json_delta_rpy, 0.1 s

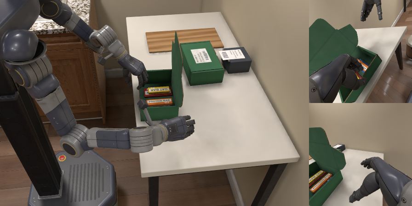R 528 -279 152, 9 67 -74, 98 6 17, 96, tips 15 -12 123, 21 106 124, 4 106 125, -13 107 122, -28 104 102. L 404 -23 123, 1 1 -100, -89 45 -1, 25, tips 15 -28 124, 21 -67 125, 4 -69 125, -13 -70 121, -27 -72 110. Base. Camera 374 -983 973, 8 70 -71, 99 -12 0

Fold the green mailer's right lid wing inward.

{"right": {"position": {"x": 25.5, "y": 11.3, "z": -0.7}, "rotation": {"roll": 4.5, "pitch": 2.1, "yaw": -0.8}}, "left": {"position": {"x": 6.9, "y": 9.6, "z": -5.5}, "rotation": {"roll": -0.3, "pitch": 0.3, "yaw": 7.2}, "grip": 0.31}}
